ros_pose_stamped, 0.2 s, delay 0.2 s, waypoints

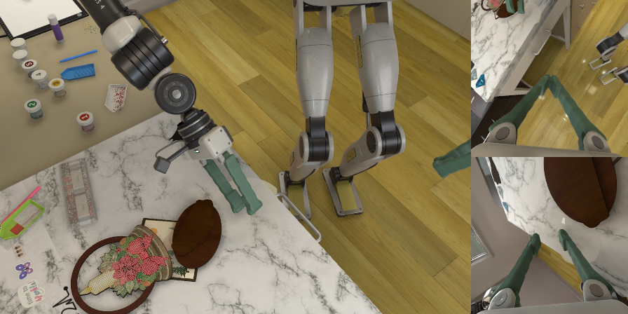R 501 -368 46, 55 45 -70, -54 -44 -71, 41. L 509 -2 123, -9 -60 -79, -76 56 -33, 0. Camera 965 -436 801, -61 7 -79, 11 99 0
right_pose: {position: {x: 0.5005, y: -0.3685, z: 0.0459}, orientation: {x: -0.832, y: 0.397, z: -0.165, w: 0.351}}
right_gripper: {position: 0.0414}
left_pose: {position: {x: 0.5088, y: -0.0025, z: 0.1228}, orientation: {x: 0.384, y: -0.865, z: 0.271, w: 0.175}}
left_gripper: {position: 0.0000}

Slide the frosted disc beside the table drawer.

right_pose: {position: {x: 0.5006, y: -0.3684, z: 0.0362}, orientation: {x: -0.832, y: 0.397, z: -0.165, w: 0.351}}
left_pose: {position: {x: 0.5087, y: -0.0025, z: 0.1228}, orientation: {x: 0.383, y: -0.867, z: 0.267, w: 0.174}}
